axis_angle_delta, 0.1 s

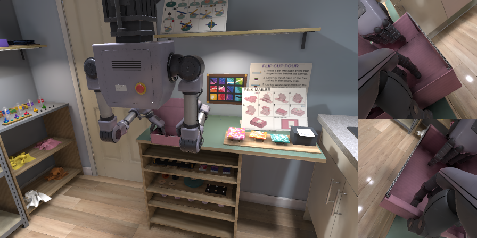R 336 -100 852, -2 -23 -97, 9 97 -23, 9, tips 14 27 123, 22 59 124, 5 44 67, -12 42 59, -27 39 54. L 346 82 839, 0 7 -100, -1 100 7, 40, tips 15 -9 124, 24 -85 125, 5 -44 74, -11 -40 66, -27 -37 60. Base. Camera -846 -445 1448, 89 29 -36, 29 -96 -4

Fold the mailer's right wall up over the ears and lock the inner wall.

right position: -0.1 0.0 -0.1; rotation: 0.81 0.37 0.46 0.3; gripper: 0.0; thumb: 0.3 2.2 -0.7; index: -0.2 -2.0 -0.9; middle: 0.0 0.1 -0.1; ring: 0.0 0.0 0.0; little: 0.0 0.1 -0.1
left position: -0.2 0.2 -0.6; rotation: 1.00 0.01 -0.02 1.3; gripper: 4.0; thumb: 0.0 -0.1 0.0; index: 0.0 0.1 0.1; middle: 0.0 0.0 0.0; ring: 0.0 0.0 0.0; little: 0.0 0.0 0.0
base: 0.0 0.0 0.0
